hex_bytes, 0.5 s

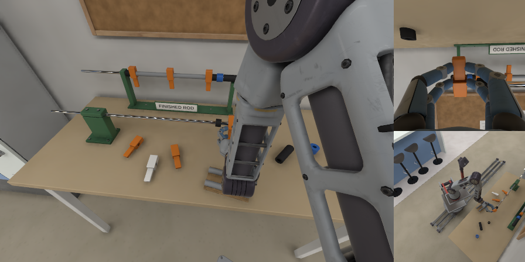R 137 454 457, 12 26 96, -99 0 13, 17, tips 19 -16 144, 18 16 144, -18 21 145, -18 -20 146. Base. Head 30 44. Camera 561, 0 69 72, 100 0 0

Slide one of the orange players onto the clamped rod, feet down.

8058487FD800800800FCA8027298B180090E91C8009139308006EB93B800800800800800
